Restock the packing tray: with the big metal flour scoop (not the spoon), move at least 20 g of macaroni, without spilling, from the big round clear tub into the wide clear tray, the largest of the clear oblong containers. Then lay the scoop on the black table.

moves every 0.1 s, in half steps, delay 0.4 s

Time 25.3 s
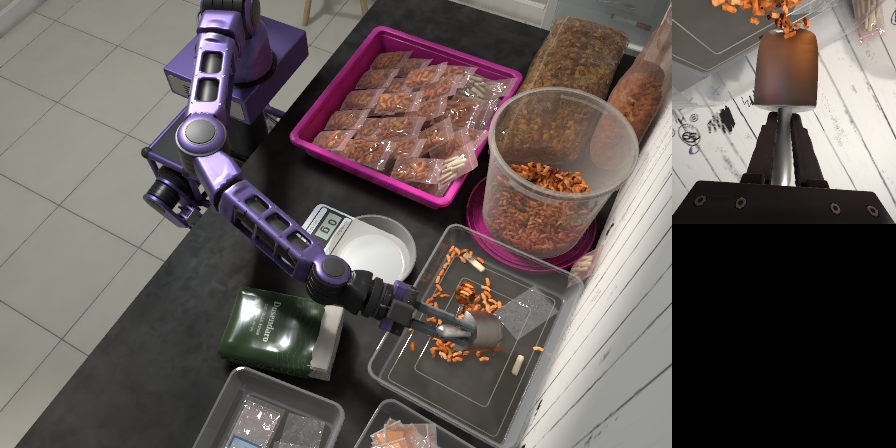C557 R543740347590526465544452576016e425711433

R480518491480504511500
R494526495490502502500
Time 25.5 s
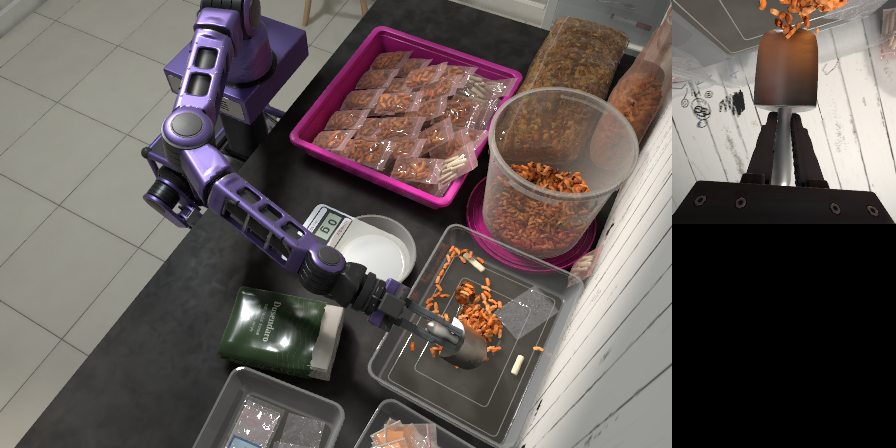C557 R537740345585528455552474581016e420706433

R502528496
R511520494497500497500
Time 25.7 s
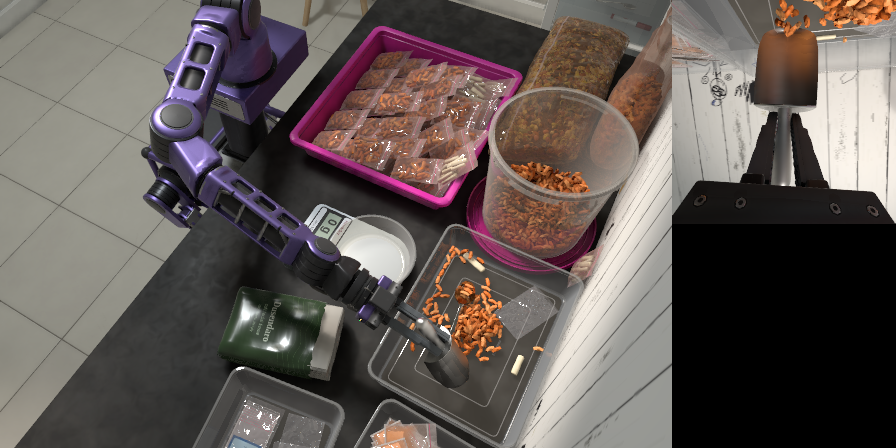C557 R532740343581527447556492582016e417703434

R519516491499500497500
R522514490501500498500
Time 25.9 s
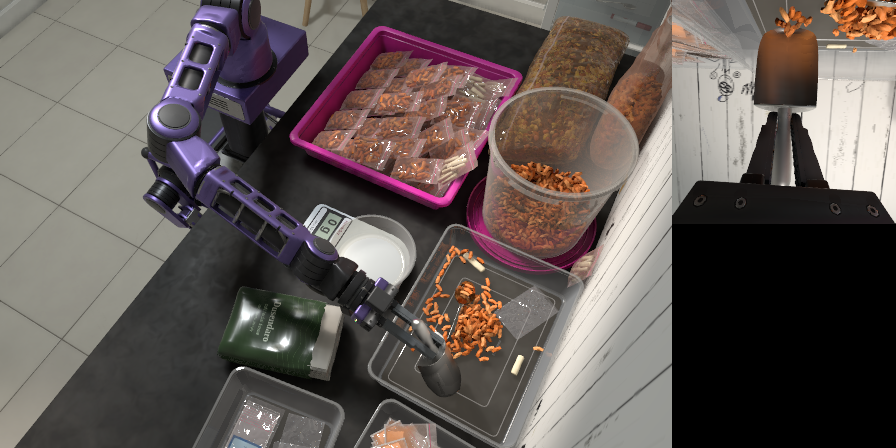C557 R531743343580526446557496582016e416706434

R521514492500500500500
R515518496498500495500
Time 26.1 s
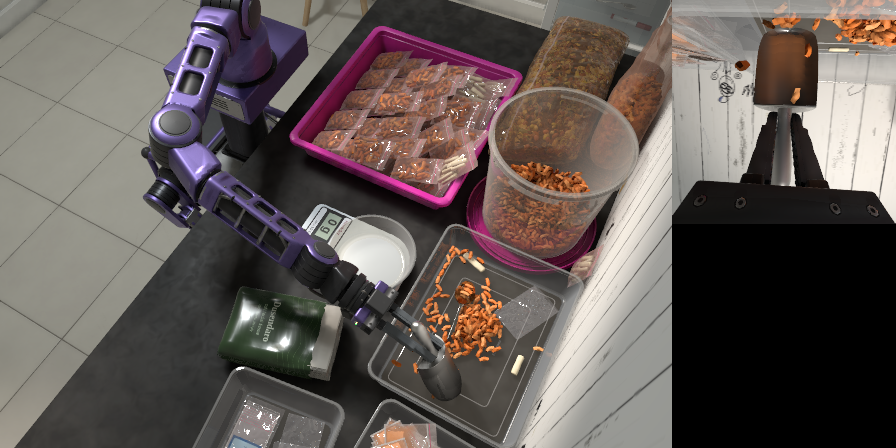C557 R532744342580523445557496582016e417710434

R509520500496498489500
R504512502494498489500
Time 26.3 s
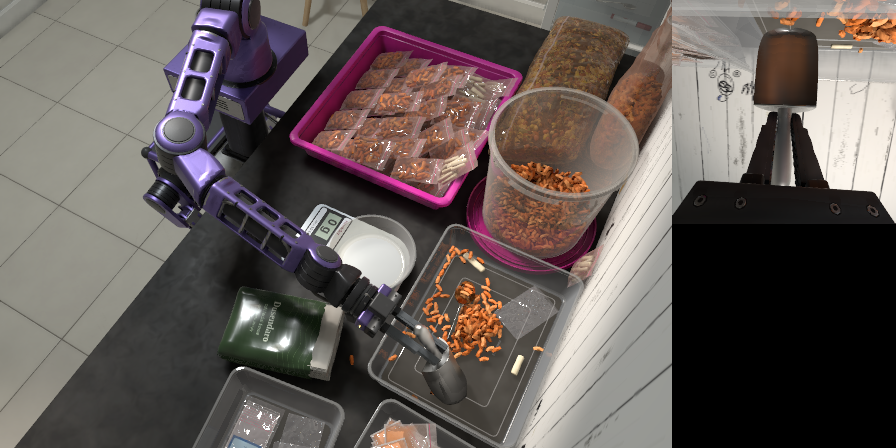C557 R534744341580521444557496582016e419714434

R502498501495500491500
R500472500498500495500
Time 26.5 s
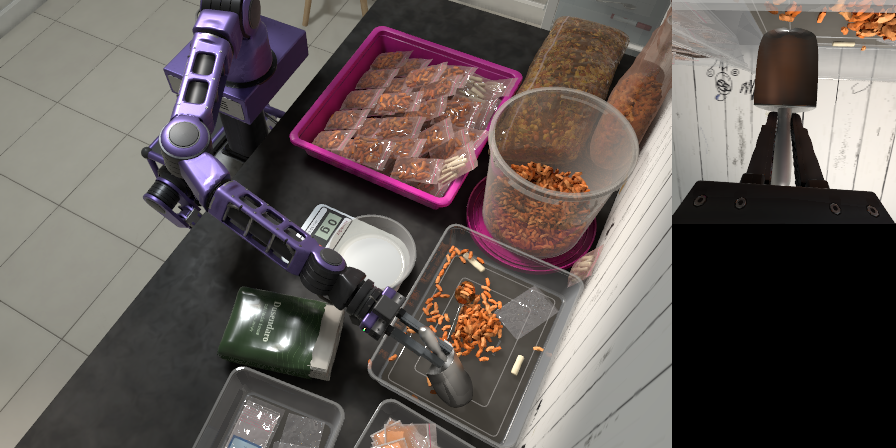C557 R536744340581518444558496582016e420718434

R498448499501500498500
R499452502508502497500
